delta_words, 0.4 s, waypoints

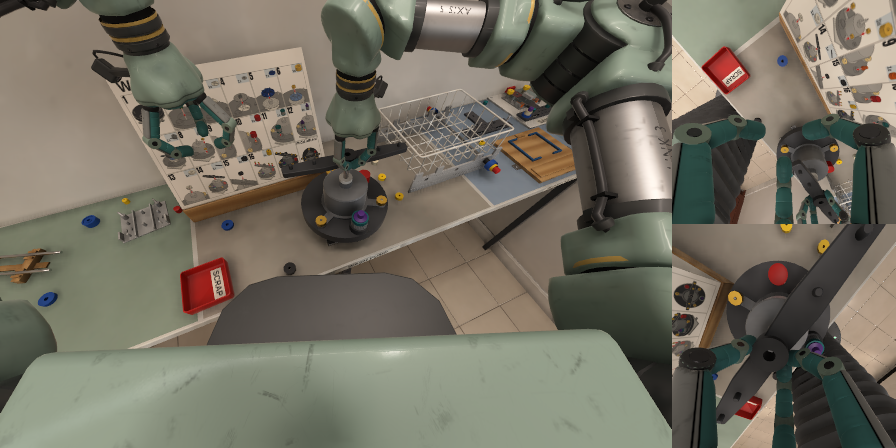R 30 336 366, 0 100 2, 40 1 -91, 21, tips 0 -42 147, 6 5 145, -5 3 144. L -234 267 335, 1 100 0, -34 1 94, 44, tips 0 30 132, 26 -15 132, -26 -15 132. Base. Camera 558, 0 85 53, 100 0 0

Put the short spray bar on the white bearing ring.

R right 3 near 1 close 15t500525493i491481489m508486492 L right 0 tipaway 0 close 1t500500500i500500500m500500500 B500500500
